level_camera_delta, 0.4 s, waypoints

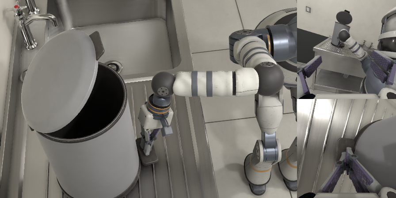R -104 1236 770, -27 93 -24, -87 -35 -35, 0. L 534 1028 872, -100 7 -5, -7 -30 95, 120. Camera 1282, -6 79 61, 100 8 0

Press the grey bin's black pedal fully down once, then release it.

R500526500500499496500 L498499499500500500500
